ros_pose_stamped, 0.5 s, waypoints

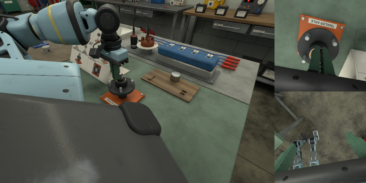R 444 -297 315, 0 0 -100, 0 -100 0, 110. L 248 501 144, -1 0 -100, -43 90 0, 4. Base. Head 67 42. Camera 166 77 437, 29 69 -67, 92 -39 0
right_pose: {position: {x: 0.4440, y: -0.2968, z: 0.3150}, orientation: {x: 1.000, y: 0.000, z: 0.000, w: 0.000}}
right_gripper: {position: 0.1100}
left_pose: {position: {x: 0.2483, y: 0.5014, z: 0.1435}, orientation: {x: 0.223, y: -0.975, z: -0.001, w: 0.002}}
left_gripper: {position: 0.0036}
base: {forward: 0.0000, left: 0.0000, turn_left: 0.000}
head: {pan: 1.173, tilt: 0.731}

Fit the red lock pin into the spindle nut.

right_pose: {position: {x: 0.4439, y: -0.2969, z: 0.3150}, orientation: {x: 1.000, y: 0.000, z: 0.000, w: 0.000}}
left_pose: {position: {x: 0.2520, y: 0.5031, z: 0.1435}, orientation: {x: 0.223, y: -0.975, z: -0.001, w: 0.001}}
left_gripper: {position: 0.0004}
base: {forward: -0.0002, left: -0.0002, turn_left: 0.000}
